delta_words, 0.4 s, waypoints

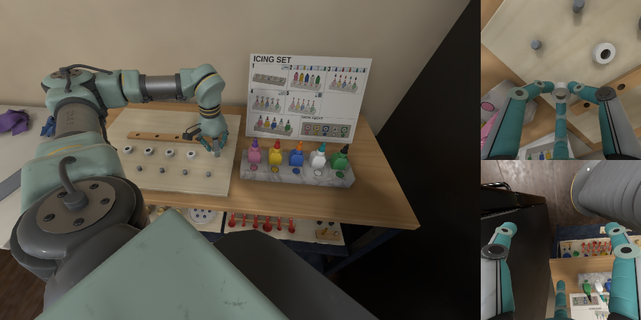R 395 280 -9, 0 100 0, -76 0 65, 142, tips 0 -82 147, 71 41 147, -71 41 147. L -87 484 472, 0 100 0, -97 0 24, 27, tips 0 21 146, 18 -11 146, -20 -11 146. Base. Head 41 49. Camera 1403, 0 75 66, 100 0 0

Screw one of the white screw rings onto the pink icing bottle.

R right 0 L right 76 up 81 near 16 ccw 9 close 15t500489495i487508493m514507494 B500500500 E499500
